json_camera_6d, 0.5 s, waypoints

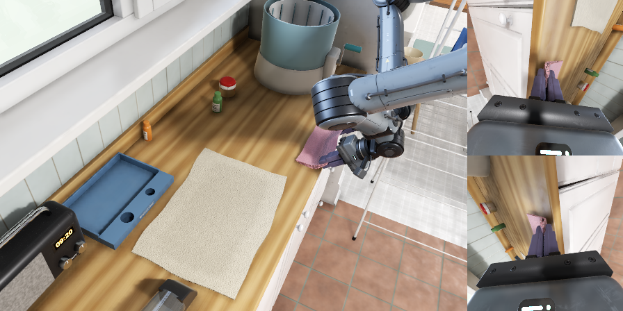R 359 -88 1302, -67 27 69, 58 76 27, 6. L 279 19 1182, -67 27 69, -59 -76 -28, 8. Base. Camera 838, 6 -73 -68
{"right": {"position": [0.359, -0.088, 1.302], "rotation": [0.456, -0.586, 0.670, 0.584, 0.765, 0.272], "gripper": 0.006}, "left": {"position": [0.279, 0.019, 1.182], "rotation": [-0.451, 0.595, -0.665, -0.590, -0.758, -0.278], "gripper": 0.008}, "base": [0.000, 0.000, 0.000]}

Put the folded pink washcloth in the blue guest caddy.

{"right": {"position": [0.238, -0.195, 1.219], "rotation": [0.449, -0.588, 0.673, 0.582, 0.764, 0.279], "gripper": 0.000}, "left": {"position": [0.157, -0.086, 1.095], "rotation": [-0.451, 0.595, -0.665, -0.587, -0.759, -0.282], "gripper": 0.000}, "base": [0.000, 0.000, 0.000]}
